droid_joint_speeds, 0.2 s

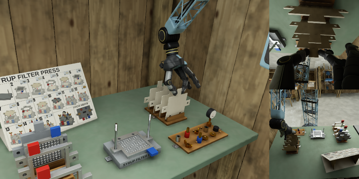R joints -11 80 1 56 -7 68 82, 783 131 1027, -39 -17 -91, 40 -92 0, 25, tips 0 -26 175, 30 106 171, 0 22 177, -30 107 169. Torso joints 900. Base. Camera -208 553 1481, 90 -18 -40, -17 -98 6

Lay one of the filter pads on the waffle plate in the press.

[0.04, -0.32, 0.07, 0.26, -0.07, 0.06, 0.03, 0.93, 0.000, 0.000, 0.000, 0.000, -0.022, 0.012, 0.000, 0.000, 0.000, 0.000, -0.026, 0.016, 0.008, 0.000, 0.000, 0.00]
